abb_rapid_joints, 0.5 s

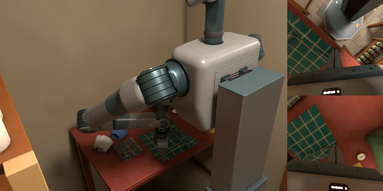R joints 64 32 -99 108 -119 76 34, 492 -124 63, 0 1 -100, 73 -68 0, 2. L joints 54 24 -117 128 -142 83 -14, 264 79 15, 0 0 -100, -76 65 0, 1. Torso joints 874. Base. Camera -520 660 980, 73 -46 -50, -56 -82 -7
T_ROB_R: MoveAbsJ [64.2,32.1,-99.1,107.9,-118.8,75.8,34.2], vmax, fine, tool0;
T_ROB_R: g_MoveTo 1.6;
T_ROB_L: MoveAbsJ [54.3,23.6,-117.1,128.3,-141.8,83.0,-13.8], vmax, fine, tool0;
T_ROB_L: g_MoveTo 1.3;
Set_torso [874.3];
Set_base [0.0,0.0,0.0];

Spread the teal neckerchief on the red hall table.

T_ROB_R: MoveAbsJ [61.3,35.1,-96.1,104.6,-119.3,74.7,50.1], vmax, fine, tool0;
T_ROB_R: g_MoveTo 2.6;
T_ROB_L: MoveAbsJ [54.3,23.6,-117.1,128.2,-141.9,83.0,-13.9], vmax, fine, tool0;
T_ROB_L: g_MoveTo 0.0;
